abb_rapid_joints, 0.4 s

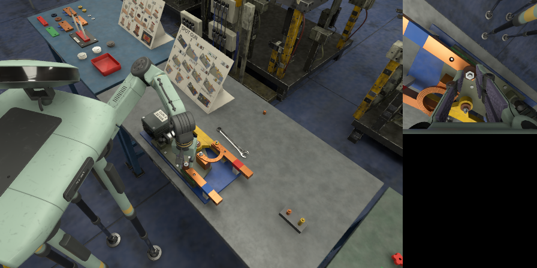R joints 13 111 71 123 -118 -94 -145, 284 -359 107, 0 0 -100, -7 100 0, 25. Torso joints 614. Base. Camera -237 -572 1005, 60 17 -79, 28 -96 0
MoveAbsJ [13.4,111.0,70.6,122.8,-118.0,-94.0,-144.5], vmax, fine, tool0;
g_MoveTo 25.4;
Set_torso [614.1];
Set_base [0.0,0.0,0.0];

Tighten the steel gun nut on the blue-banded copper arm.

MoveAbsJ [13.4,111.0,70.6,122.8,-118.0,-94.0,-144.3], vmax, fine, tool0;
g_MoveTo 7.4;
Set_base [0.0,-0.1,0.0];
